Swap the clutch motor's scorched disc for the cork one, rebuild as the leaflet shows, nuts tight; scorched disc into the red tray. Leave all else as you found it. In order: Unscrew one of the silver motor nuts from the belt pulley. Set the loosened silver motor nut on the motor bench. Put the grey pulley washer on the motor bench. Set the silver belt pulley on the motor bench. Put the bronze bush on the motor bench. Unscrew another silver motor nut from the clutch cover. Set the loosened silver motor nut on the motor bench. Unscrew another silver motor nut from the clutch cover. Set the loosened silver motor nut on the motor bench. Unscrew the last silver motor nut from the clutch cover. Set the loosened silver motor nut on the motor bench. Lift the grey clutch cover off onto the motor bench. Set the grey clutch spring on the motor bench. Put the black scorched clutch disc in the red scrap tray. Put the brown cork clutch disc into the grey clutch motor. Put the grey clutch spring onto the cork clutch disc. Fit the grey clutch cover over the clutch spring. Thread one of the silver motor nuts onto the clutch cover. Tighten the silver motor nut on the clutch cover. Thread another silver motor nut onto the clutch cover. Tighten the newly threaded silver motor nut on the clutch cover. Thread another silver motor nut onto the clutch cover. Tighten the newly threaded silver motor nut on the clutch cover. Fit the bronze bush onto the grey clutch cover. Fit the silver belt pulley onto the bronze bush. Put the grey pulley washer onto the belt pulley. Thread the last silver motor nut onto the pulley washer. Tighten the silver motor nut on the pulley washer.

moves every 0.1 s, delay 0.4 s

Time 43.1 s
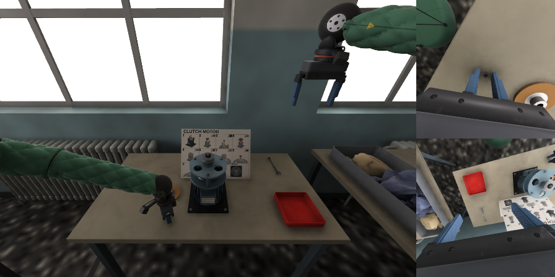C531 R584544377500600500400500501110e670510287 L451676361500600500457500590026e345558331 E500530

L499456499e495479494
L500443500500501500512e495470493
L502437501500502500500e497469493
L504438502500502500500e499471494
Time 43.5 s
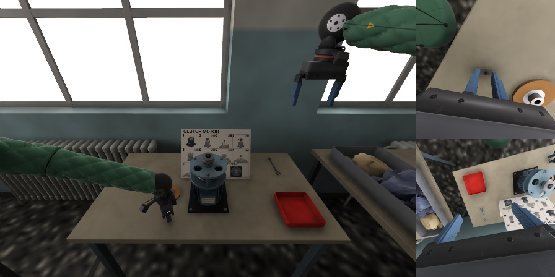C531 R584544377500600500400500501110e670510286 L451672361500600500457500590026e345557331 E500530

L508439505500502500500e502473497
L512438508500503500500e507472501
L518442512e515473508
L523445516499502500500e521475513
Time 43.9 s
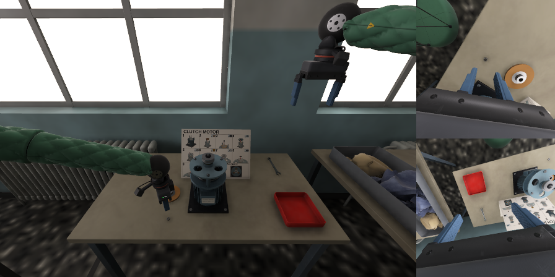C531 R584544377500600500400500501110e670510287 L452648362500600500459500591038e341545326 E500530

L530451520499502500500e529478520
L536456524500502500500e536480525
L541466527500502500500e542485529
L544474530500502500500e546490531
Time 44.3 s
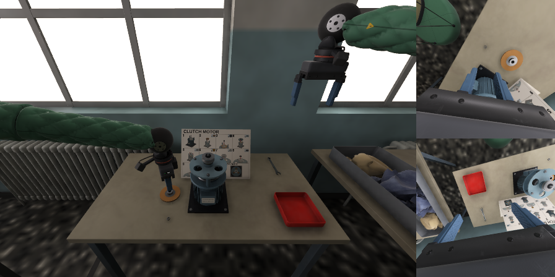C531 R584544378500600500400500501110e670510287 L457625365500600501462500592038e343532325 E500530

L547478532501503500500e551493532
L547482532e551496530
L540494526500502499500e545503526
L530505520500502499500
